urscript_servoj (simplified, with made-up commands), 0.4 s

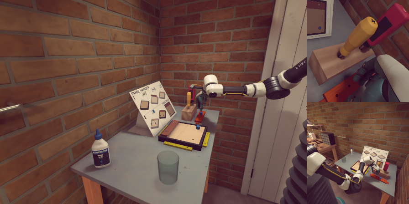R joints 3 44 88 8 -84 80, 384 -594 94, 0 1 -100, 17 -99 -1, 27, tips 15 26 125, 21 68 125, 4 67 125, -12 68 121, -28 70 110. Torso joints 434. Base. Camera 578 384 448, 12 -95 -30, -99 -12 -4
servoj([0.0477, 0.7751, 1.5348, 0.1479, -1.4719, 1.4027])
rq_move(184)
set_thumb([0.015, 0.026, 0.125])
set_index([0.021, 0.068, 0.125])
set_middle([0.004, 0.067, 0.125])
set_ring([-0.012, 0.068, 0.121])
set_little([-0.028, 0.070, 0.110])
set_torso([0.434])
set_base([0.000, 0.000, 0.0000])

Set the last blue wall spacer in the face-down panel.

servoj([0.0428, 0.8633, 1.3003, 0.2421, -1.2392, 1.3482])
set_index([0.021, 0.067, 0.125])
set_middle([0.004, 0.068, 0.125])
set_base([0.000, 0.000, -0.0001])
